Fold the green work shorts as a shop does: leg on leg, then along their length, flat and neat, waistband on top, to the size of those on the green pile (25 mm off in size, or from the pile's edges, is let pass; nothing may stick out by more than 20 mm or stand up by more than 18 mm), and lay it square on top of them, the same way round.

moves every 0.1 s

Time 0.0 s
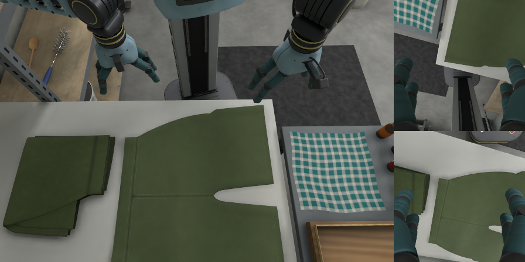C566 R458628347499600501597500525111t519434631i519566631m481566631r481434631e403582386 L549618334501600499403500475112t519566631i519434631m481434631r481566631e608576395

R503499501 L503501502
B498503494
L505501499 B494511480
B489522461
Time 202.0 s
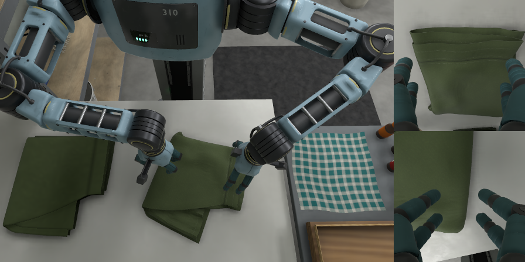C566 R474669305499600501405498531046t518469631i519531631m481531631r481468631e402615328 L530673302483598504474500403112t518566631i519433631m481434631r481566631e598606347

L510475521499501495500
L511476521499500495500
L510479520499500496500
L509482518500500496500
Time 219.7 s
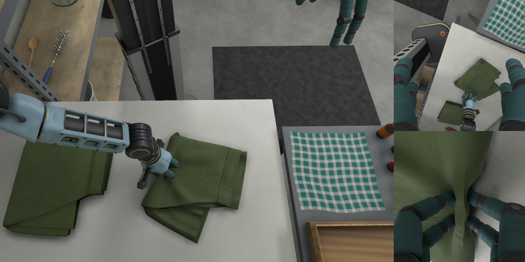C566 R475690304516598494407517532006t518490628i519513627m481514629r481490628e412582307 L570596361491599497536500407112t518566631i519433631m481434631r481566631e597538436

Rt500522487i500470482
hold
R498502501
hold
hold
hold
R498503501
hold
R498502501
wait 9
R498503501
hold
R498502501
hold
hold
hold
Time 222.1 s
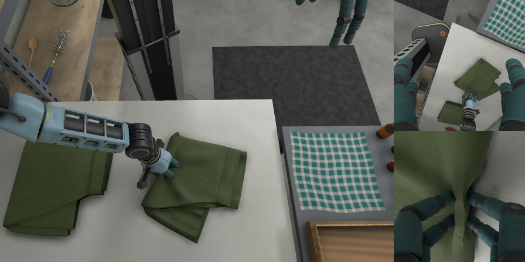C566 R475691304517598494407518532006t519490628i519513626m481513629r481490628e412582307 L570596361491600497536500407112t518566631i519433631m481434631r481566631e597538436

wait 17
R498499501
R497494502
R497490502
R497487502
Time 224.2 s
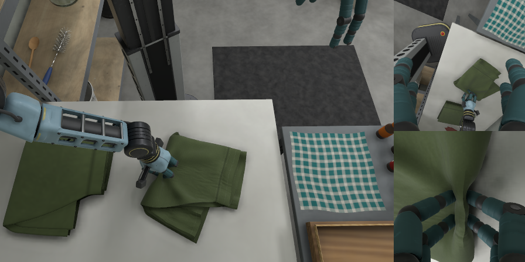C566 R474689304516599494407517532006t519490628i519513626m481514629r481491628e411581307 L570596361491600497536500407112t518566631i519433631m481434631r481566631e597538436

R496484502
R495483502
R494482502
R494481501
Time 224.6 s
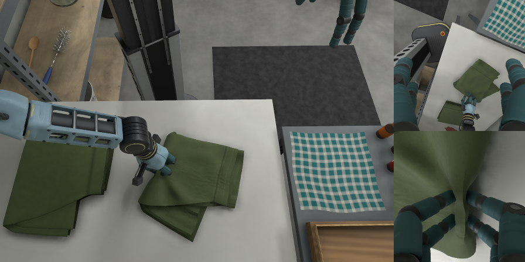C566 R473683305516599494407517532006t518490628i519512626m481514630r481491628e407578306 L570596361491600497536500407112t518566631i519433631m481434631r481566631e597538436

R493481501500499501500
R492481500
R490481500500499500500
R489482501501499499500
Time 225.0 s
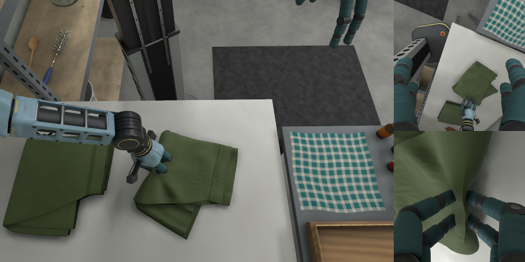C566 R470677305516599494406517531006t518490628i519512626m481514630r481491628e403575306 L570596361491600497536500407112t518566631i519433631m481434631r481566631e597538436

R487482501500499499500
R486483500500498499500
R485483500
R484484500500498499500
